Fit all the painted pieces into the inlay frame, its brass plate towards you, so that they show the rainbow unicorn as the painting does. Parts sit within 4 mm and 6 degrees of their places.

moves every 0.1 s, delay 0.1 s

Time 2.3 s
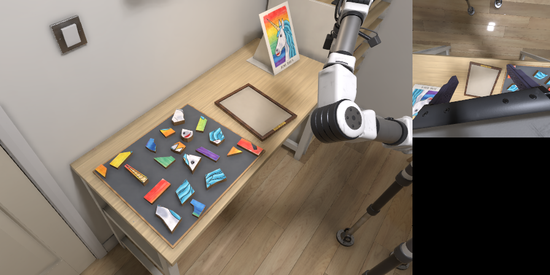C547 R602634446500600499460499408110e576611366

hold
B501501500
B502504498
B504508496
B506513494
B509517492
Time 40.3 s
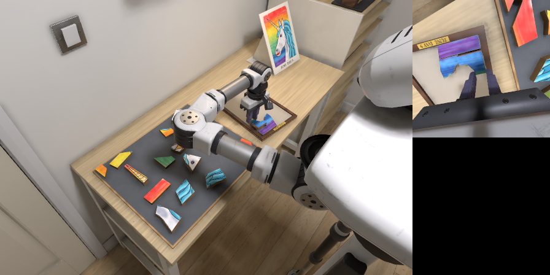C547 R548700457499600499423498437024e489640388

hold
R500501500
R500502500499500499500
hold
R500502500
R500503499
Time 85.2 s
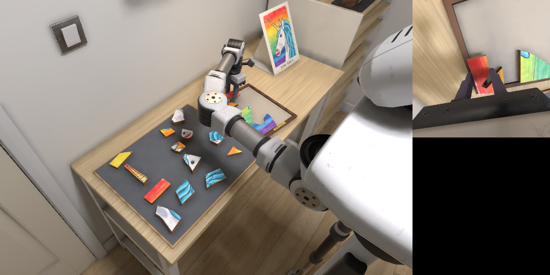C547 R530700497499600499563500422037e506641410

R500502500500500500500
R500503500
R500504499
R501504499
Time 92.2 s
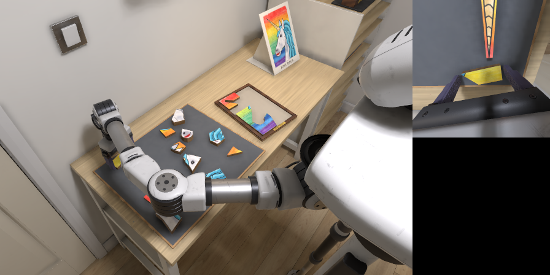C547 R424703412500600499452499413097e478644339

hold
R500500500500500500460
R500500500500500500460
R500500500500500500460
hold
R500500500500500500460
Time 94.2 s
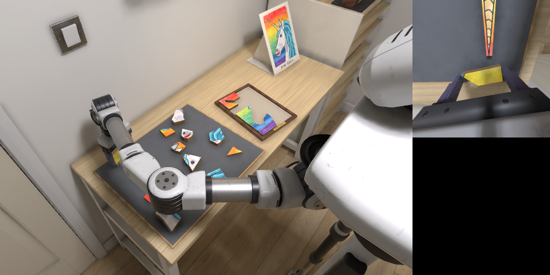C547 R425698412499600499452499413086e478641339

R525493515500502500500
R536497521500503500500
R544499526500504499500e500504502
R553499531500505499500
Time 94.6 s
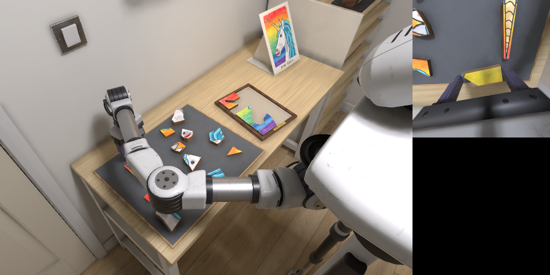C547 R436695419499600499448499414086e479639338

R558500535500506499500
R561500537500506500500
R562500537500506500500
R562500537500506500500
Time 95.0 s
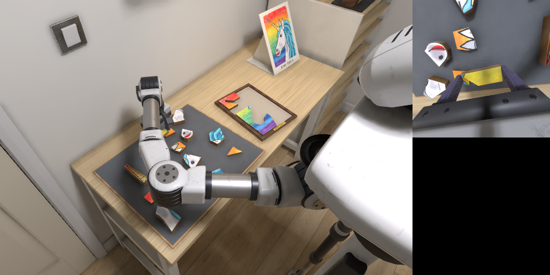C547 R460695433499600499442498419086e478640343

R562499537500506499500
R561499537500506499500
R561500537500506500500
R562500537501506500500
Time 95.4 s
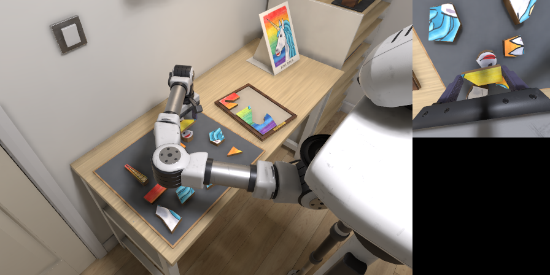C547 R485695448499600499435498424086e479639355

R562500537501506499500e510502544
R562500537500506499500e513504546
R561501536500505500500
R559502535500505500500
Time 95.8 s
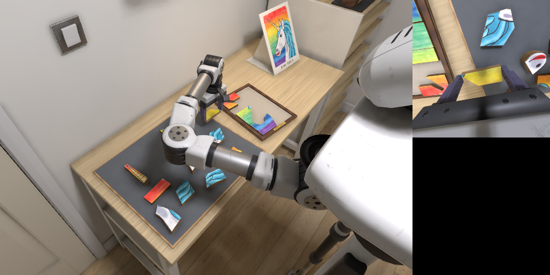C547 R511695463499600499429499430086e483639373

R555504533500505500500
R548507529500505500500
R540509524501504500500
R529509517501503500500
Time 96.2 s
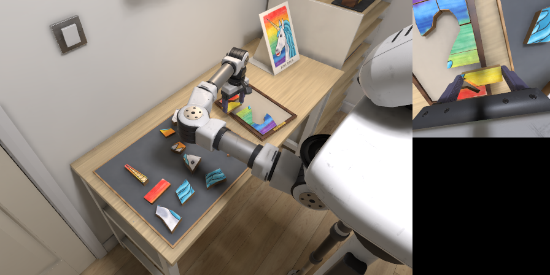C547 R532697476499600499424498435086e492640392

R520508512
R511505507
R505502503
R501500501
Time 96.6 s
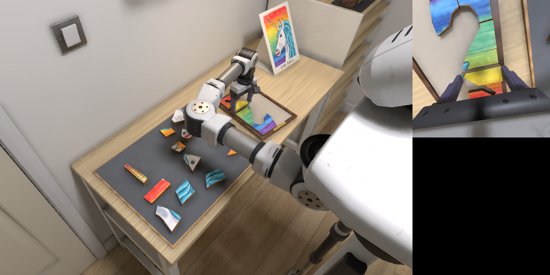C547 R540700480499600499423499436086e497641400

hold
R500500500
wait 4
R500501500500501500500
R500502500
hold
R500502500
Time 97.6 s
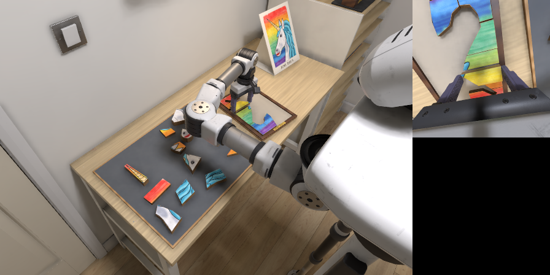C547 R540700480499600500423499437086e497641400

R500503500
R500505500
R500506500
R500506500
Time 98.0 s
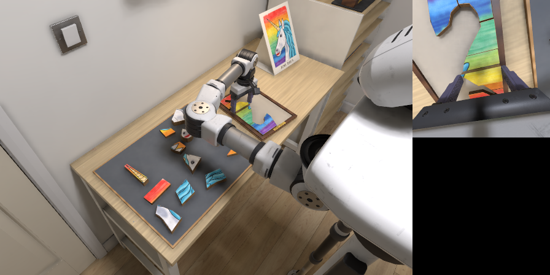C547 R540701480499600500422499437086e497642400

R500505499
R499504499499500499500
R499503499
R500503500
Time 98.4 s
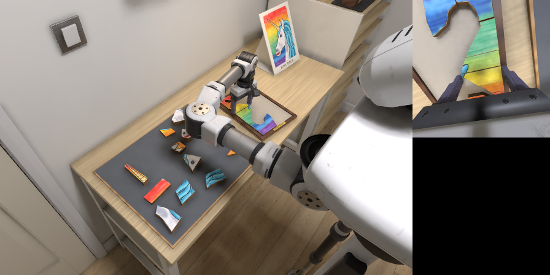C547 R540704480499600499422499437086e497643400

hold
hold
R500501500500500500500
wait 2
R500501500500500500514
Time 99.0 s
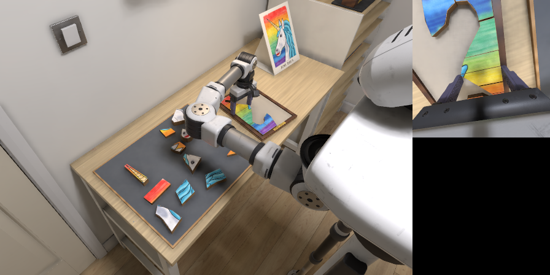C547 R540704480499600499423499437086e497643400

R500501500500500500504
hold
hold
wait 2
R500499500
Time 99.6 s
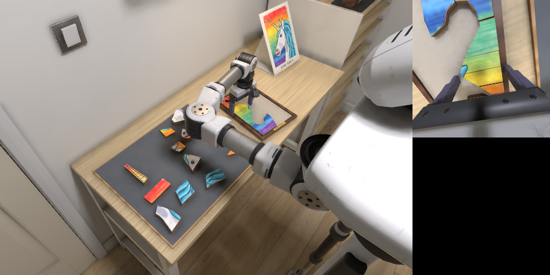C547 R540704480499600499423499437100e497643400

hold
hold
hold
R500499500
R500498500
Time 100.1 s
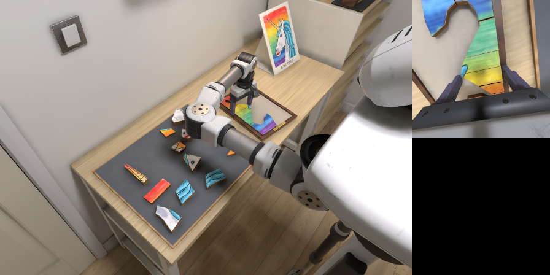C547 R540704480499600499423499437090e497643400

R500493500
R500486500
R499481497500499500500
R499479493500496500500
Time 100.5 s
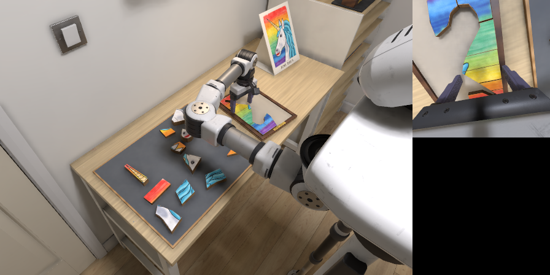C547 R540700480499600499423499437090e497642400

R497483486500492500460
R496490477500487500460
R493496466500481500460e483501474
R491498455500474500462
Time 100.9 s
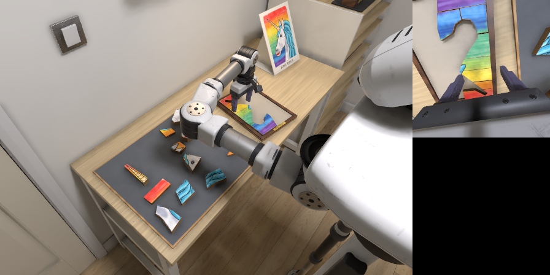C547 R538695473499600499432499427075e493638395

R489499446500469500500
R488500438499465500500
R488501436499463500500
R487503436499463500500
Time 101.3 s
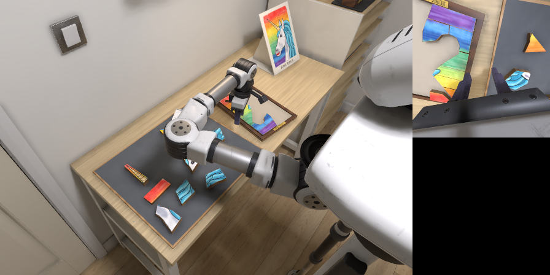C547 R534694450499600499471499404044e484638377

R488504442500467500500
R490506450500472500500
R493507461499478499500
R495507472499484499500
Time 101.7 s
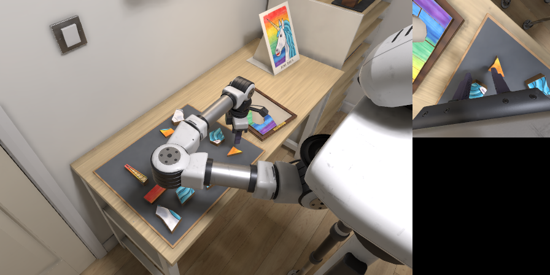C547 R529696428499600500515500401044e479638354

R497506482499489500500
R498503491
R499501496500498500500
hold
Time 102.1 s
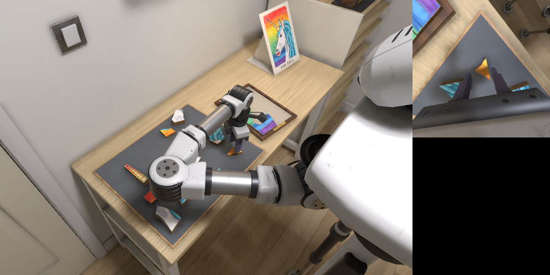C547 R528698421499600499527499404044e478638345

hold
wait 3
R500501500
R500502500
R500505500
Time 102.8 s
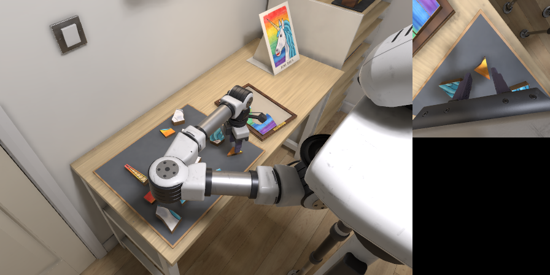C547 R528698421500600499528500404044e478638344

R500508500
R500510500
R500510501
R500510501
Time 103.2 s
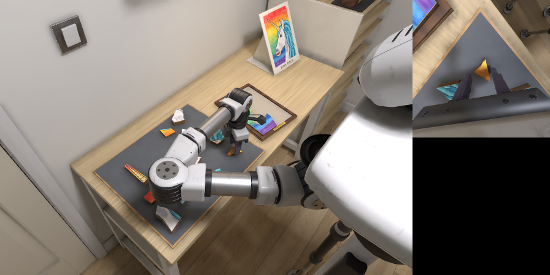C547 R528701421500600499528499404044e478640344

R500509500
R500506500
R500503500
hold
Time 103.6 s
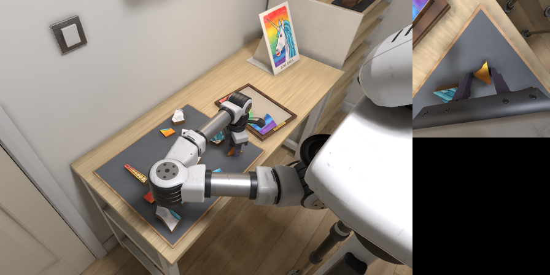C547 R528705421500600499528499404044e478641345

hold
R500500500500500500460
R500500500500500500460
R500500500500500500460
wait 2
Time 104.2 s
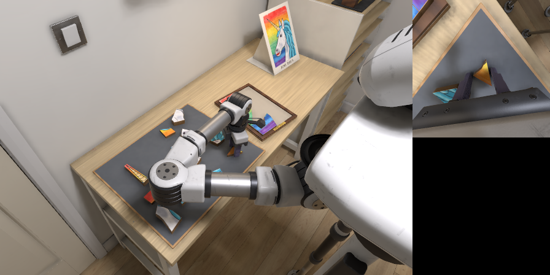C547 R528705421500600499528500404036e478642345

R500500500500500500490
R500500500500500500490
R500500500500500500490
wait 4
R500498500
R500495500
R500489500e500497499
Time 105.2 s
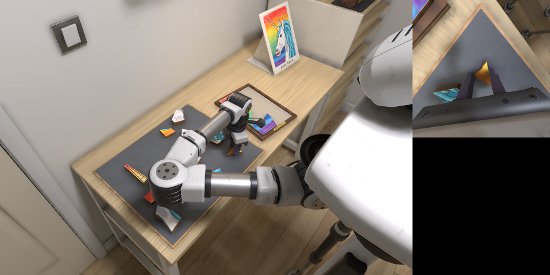C547 R528704421500600499528500404034e478641345

R500483500e500494499
R500480504e500492503
R501480510500501500500e501491512
R504488519500503500500
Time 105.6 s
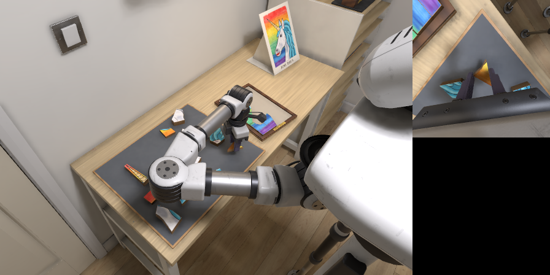C547 R528697422500600499528500404034e478639345

R506493529500504500500
R508498542500505500500
R509499552500507500500
R511501561500508500500
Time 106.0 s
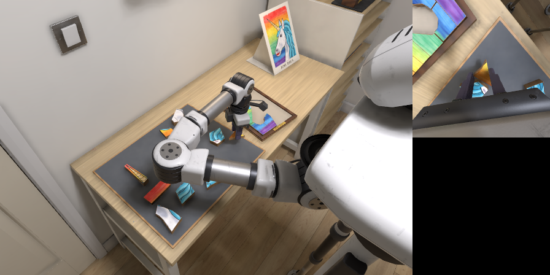C547 R531695436500600499522499402034e479637357

R512501567501509500500
R514501571501509500500
R513501571501509500500
R513502569501509501500
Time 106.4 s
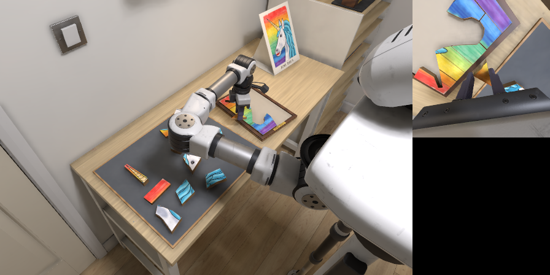C547 R536695463500600499510499400034e486637382

R512505565501508501500
R510508556501507500500
R508510546501506500500
R505510534501505500500
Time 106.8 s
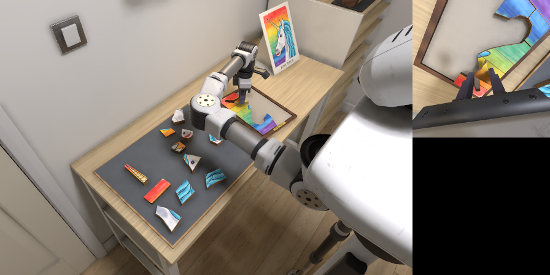C547 R541697487500600499499499400034e500638404

R504509524501503501500
R501506513
R501503506501501500500
hold
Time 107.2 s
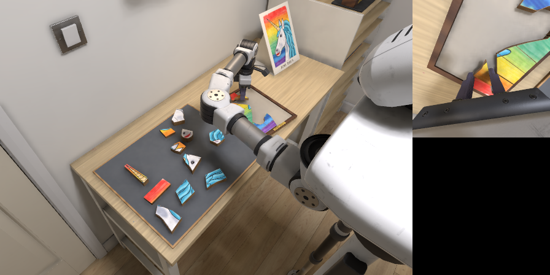C547 R542700496499600499495499400034e508640412

R500500501
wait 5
R500501500
R500502500500500501500
hold
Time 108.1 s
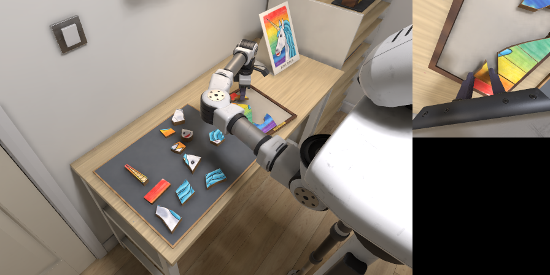C547 R542700496499600500494500400034e508640412

R500501500
R500502500
R500504500
R499505500
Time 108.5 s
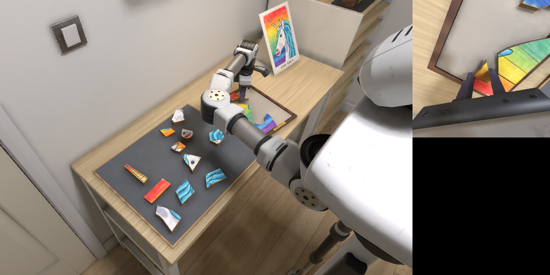C547 R542701496498600500494500400034e508640412

R499506501500500499500
R499506501
R500506500
R500504500
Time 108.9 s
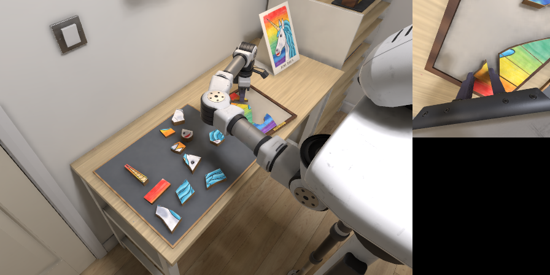C547 R542703497499600500494500400034e508642412

R500503500
hold
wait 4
R500501500500500500514
R500501500500500500504
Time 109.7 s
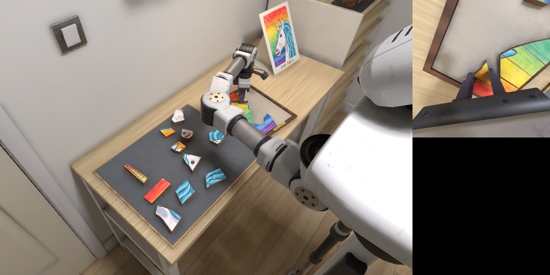C547 R542704497499600500494500400034e508642412

hold
hold
R500498500
R500496500
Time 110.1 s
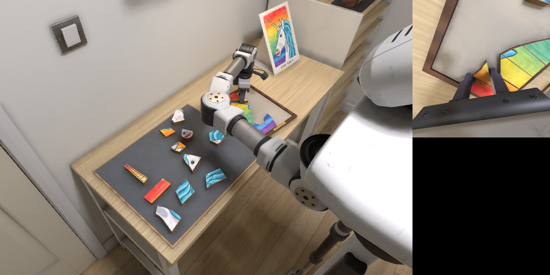C547 R542704497499600500494500400038e508643412

R500492500
R500485499
R497480498
R493479496
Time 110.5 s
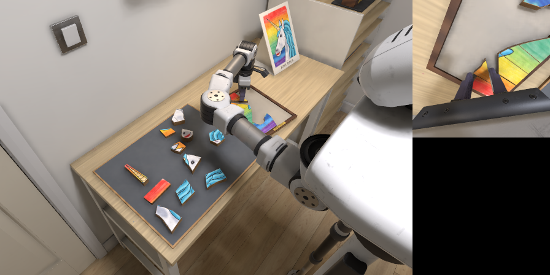C547 R542700496499600500494500400038e508641412

R486484491500499500514e490497491
R478491485500498500500e484500485
R467497478500497500500e477499476
R457499472500497500500
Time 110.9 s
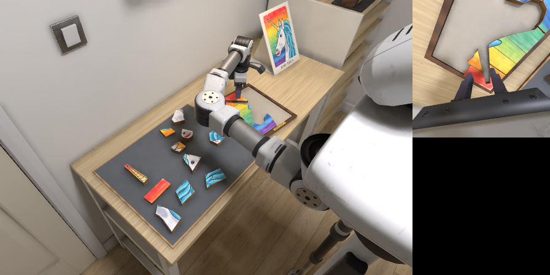C547 R535695492499600500496500400038e504639408

R449499467500496500500
R443499462499496500500
R440500460499496500500
R439500459499496500500
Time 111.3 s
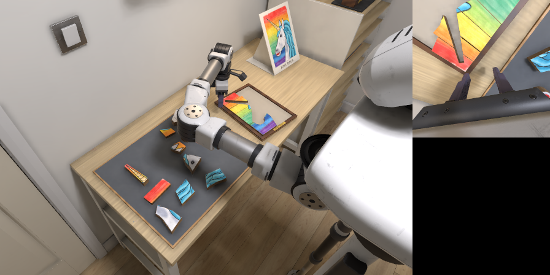C547 R513694478499600500501500400052e492638392

R439500459500496500500
R438500459500495500500
R439501460500495500500
R441503462499496500500
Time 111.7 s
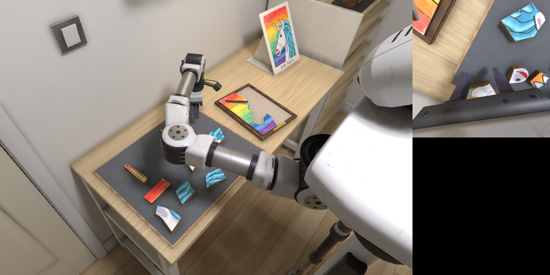C547 R488694462499600500508500400052e483638372

R447504465499497500500
R454506470499497500500e495507475
R464506476500497500500
R474506483
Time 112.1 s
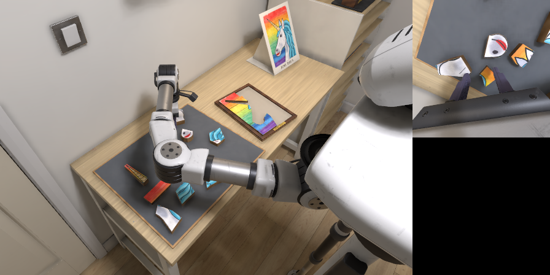C547 R467696448500600499512499401052e479639359

R483505489500499501500
R491503494
hold
hold
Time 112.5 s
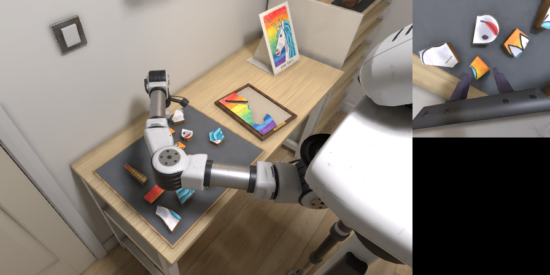C547 R461698444499600499514499401052e479640354

R500500500
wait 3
R500501500
R500502500
R500505500
R500507500
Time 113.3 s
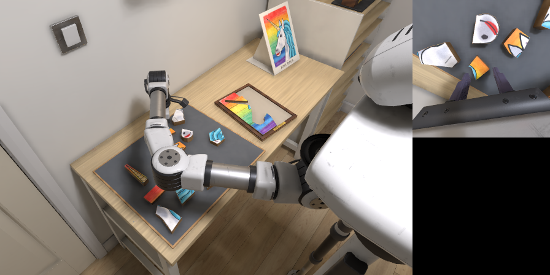C547 R461698444499600499514499401052e479641354

R500509500
R500510500
R500510500
R500509500
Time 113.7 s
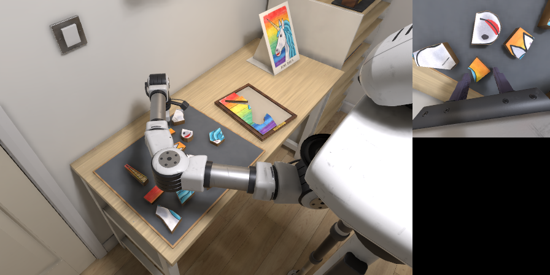C547 R461702444499600499514499401052e479642354

R500506500
R500503500
hold
R500500500500500500460
